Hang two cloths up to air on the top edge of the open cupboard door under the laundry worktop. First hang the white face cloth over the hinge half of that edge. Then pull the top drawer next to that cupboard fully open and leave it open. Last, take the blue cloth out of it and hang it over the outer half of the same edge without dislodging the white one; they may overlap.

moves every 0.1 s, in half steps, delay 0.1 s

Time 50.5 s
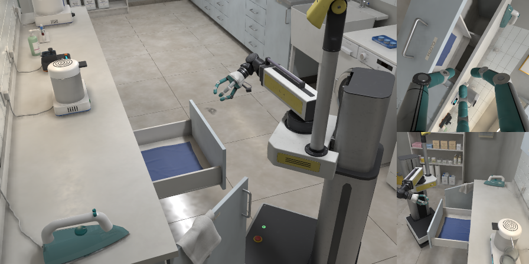C533 R519742712427547450454413484036t500474646i523513646m477513647e573713719

R498502499t500499500i501501500m499500500
R485510492505494496500t500496500i504503500m496502500
R469522484512486490500t500493500i506504500m494503500
R456534477517480487500
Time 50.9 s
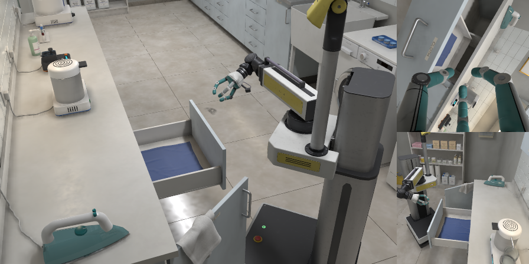C533 R516744710431551449453414479043t500470646i526515646m475515647e569713718

R451538472519476486500t500497500
R448542469521472486500
R447544467523470487500
R447542467523470487500
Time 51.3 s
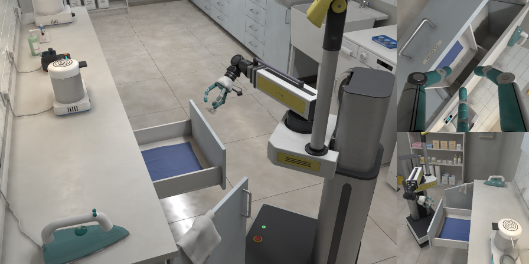C533 R506753704446565446451424458050t500467646i529516646m472516647e554713716

R449540466523472487500
R449536466524472489500
R452534463524470489500
R452532463525470491500
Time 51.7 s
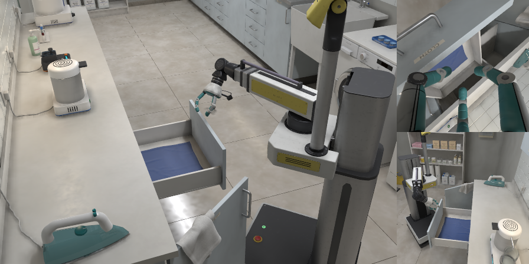C533 R497761697462577449456436437050t500467646i529516646m472516647e537713710

R452530463525470491500
R452528463525470491500
R452526461525468493500
R454522461523468494500
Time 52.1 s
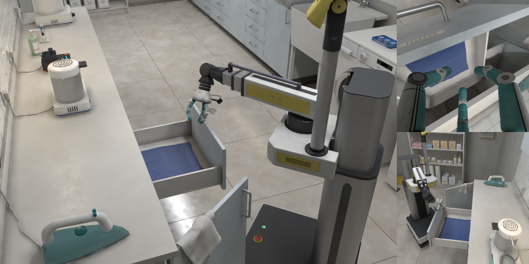C533 R487767690478587456468451419050t500467646i529517646m472516647e522713701

R456520460523468494500
R455520458524470495500
R455518457524468495500
R455516457524468495500
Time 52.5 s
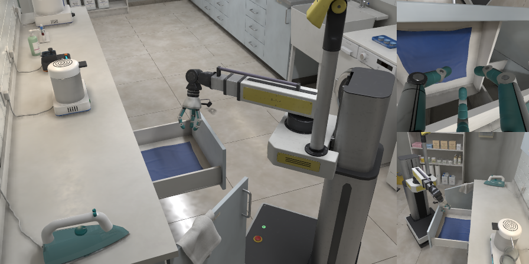C533 R479771681490594468486466407050t500467646i529517646m472516647e508713689

R453514457524468497500
R454512455524468497500
R456508452522468498500
R456506454522470498500
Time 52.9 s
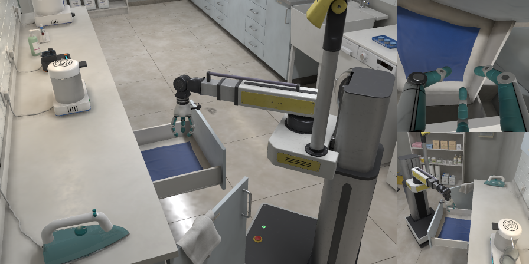C533 R470774673498598482507482402050t500467646i529516646m472516647e495713675

R460506455521472500500
R465504458518476499500
R471502462515478500500
R475500470513482501500
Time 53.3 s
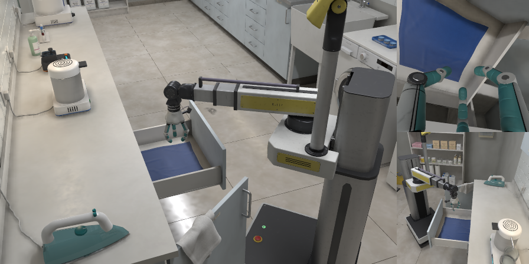C533 R462775664500600495525495403050t500467646i529517646m472516647e487713662

R481500476511486501500
R487498485506492500500
hold
R500500500
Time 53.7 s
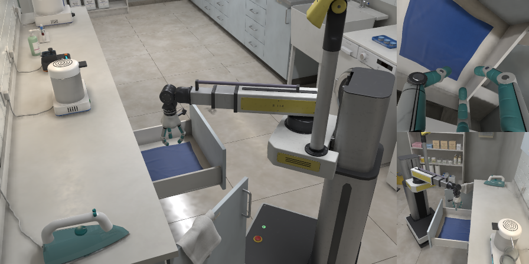C533 R460775661500600500531500405050t500467646i529516646m472516647e485713657

hold
hold
R500502500
R500510500e498510501
R500524500e498524501
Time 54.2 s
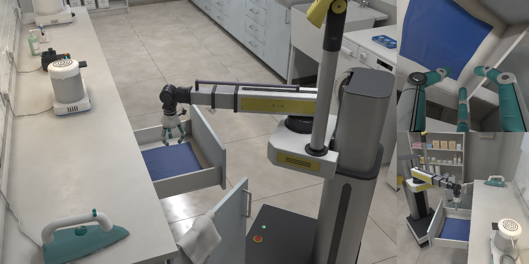C533 R460775661500600500531500405050t500467646i529517646m472516647e485714657

R500538500e498538501
R500550500e498546501
R500558500e498548501
R500562500e498548501
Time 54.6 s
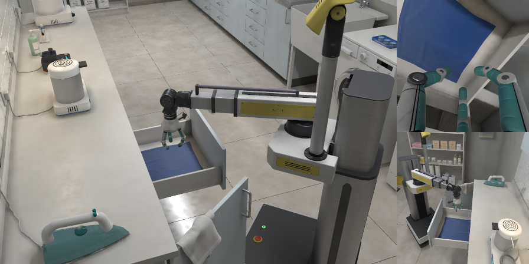C533 R460783661500600500531500405050t500467646i529517646m472516647e485722657

R500562500e498548501
R500560500e498548501
R500562500e498548501
R500560500e498548501
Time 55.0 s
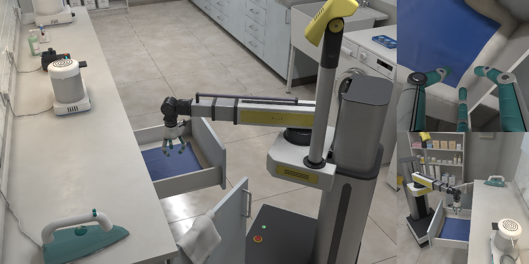C533 R460793661500600500531500405050t500467646i529517646m472516647e485732657

R500562500e498548501
R500560500e498548501
R500560500e498548501
R500562500e498548501
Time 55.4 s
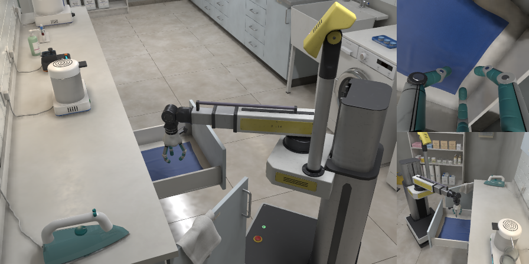C533 R460803661500600500531500405050t500467646i529516646m472516647e485742657

R500560500e498548501
R500560500e498548501
R500556500e500548500
R500546500e500548500
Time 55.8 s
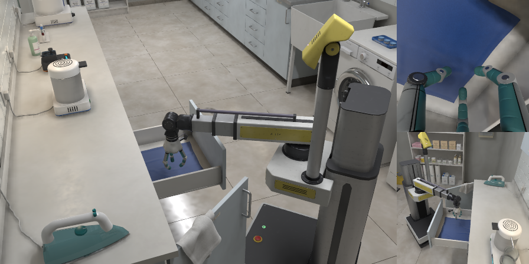C533 R460813661500600500531500405050t500467646i529516646m472516647e485752657

R500532500e500532500
hold
hold
hold
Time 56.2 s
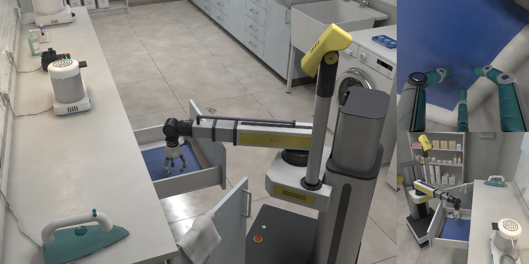C533 R460818661500600500531500405050t500467646i529516646m472516647e485757657

hold
hold
R500506500e500506500
R500520500e500520500
R500536500e500536500
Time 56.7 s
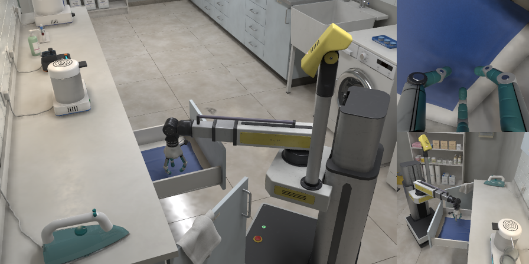C533 R460819661500600500531500405050t500467646i529516646m472516647e485758657

R500544500e500544500
R500538500e500538500
R500522500e498524501
hold
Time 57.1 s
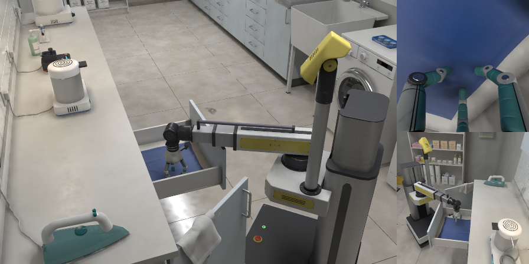C533 R460826661500600500531500405050t500467646i529516646m472516646e485765657

hold
Rt500503501i496498501m504498501
Rt500508503i493496502m507496502
Rt500511502
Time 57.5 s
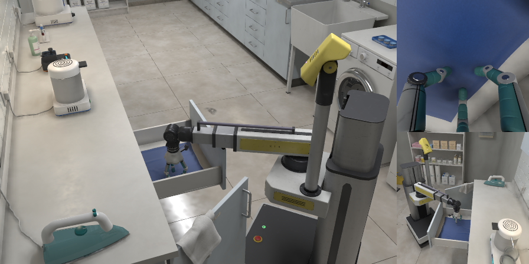C533 R460826661500600500531500405047t500468647i527516647m473515647e485765657

Rt500513501i492495501m509495501
Rt500517498i490494499m510494499
Rt500517497i490494499m510494499
R499504498t500518496i490494498m511494498
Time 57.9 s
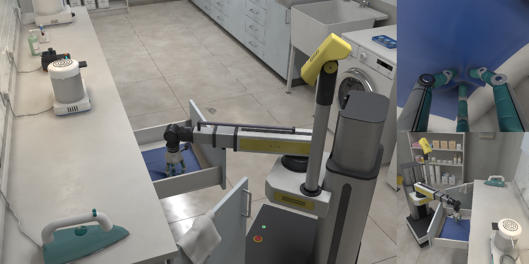C533 R460826662499600501531501405021t500483647i517510646m483510646e485765657

Rt500516495i490494497m511494497
Ri490494497m511494497
Ri490494497m510494497
Ri490493496m511493496
Ri490493495
